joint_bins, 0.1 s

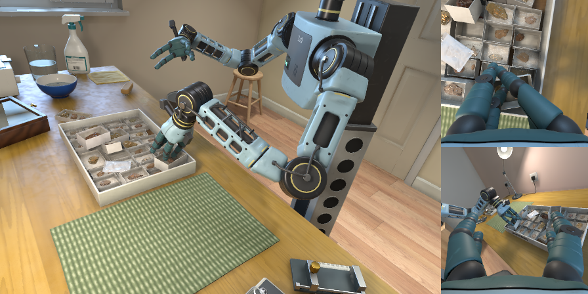R joints 25 39 -13 100 117 -69 50, 500 -118 248, 15 98 -13, 92 -18 -36, 112, tips 19 -66 131, 19 66 131, -19 66 131, -19 -66 131. L joints 18 37 -21 116 51 -87 78, 485 172 64, 32 -34 -88, -73 -68 0, 0, tips 19 -24 126, 19 -36 141, -19 -15 140, -19 15 140. Torso joints 628. Camera 409 887 531, -9 -84 -53, -99 4 10

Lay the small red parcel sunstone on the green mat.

128 128 128 128 128 128 128 255 128 128 128 128 128 128 128 128 128 128 128 128 127 128 128 127 127 129 127 0 128 128 128 128 128 128 128 128 128 128 129 128 128
